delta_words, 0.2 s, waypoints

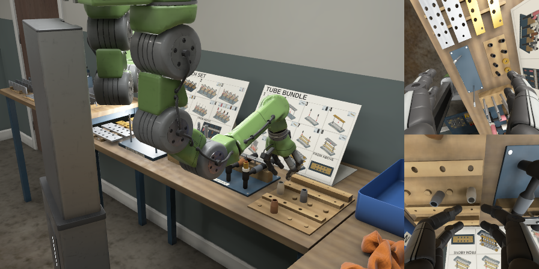R 271 595 1225, 24 94 25, -71 0 70, 33, tips 18 -25 146, 18 25 146, -18 24 147, -18 -24 147. L -257 460 1661, 0 100 0, 92 0 40, 126, tips 18 74 147, 18 -74 147, -18 -74 147, -18 74 147. Base. Camera 1529, 0 35 93, 100 0 0

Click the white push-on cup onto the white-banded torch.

R down 4t500500500i500500500m500499499r500500500 L right 0 B500500500
